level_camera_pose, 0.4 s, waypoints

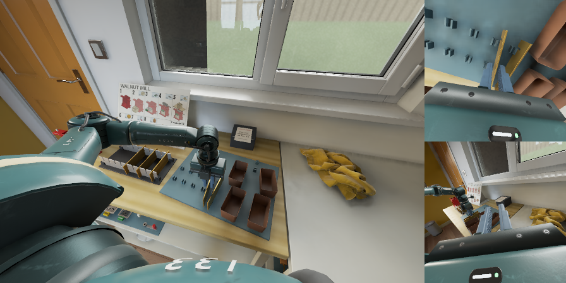R 410 263 133, -49 0 87, 87 0 49, 16. L -13 475 343, 0 100 0, 97 0 -26, 14. Base. Head 31 39. Camera 1325, 0 63 78, 100 0 0
R602566283451500587587500549016 L497619336500600500597500474014 B500500500 E500500

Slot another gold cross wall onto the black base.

R603566283 L497620336500600500597500475014 E499500
